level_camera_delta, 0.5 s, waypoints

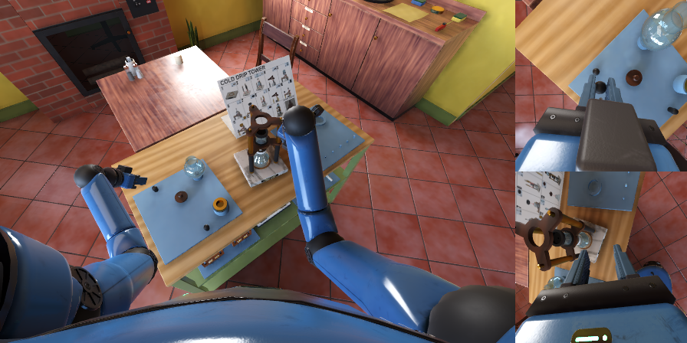R 118 577 485, 10 89 45, 82 18 -54, 45. L -464 758 453, 15 87 47, 95 1 -31, 22. Base. Head 3 57. Camera 917, 0 84 54, 100 0 0

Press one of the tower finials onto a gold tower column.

R500500500 L667418554499522499478 B500500500 E500500
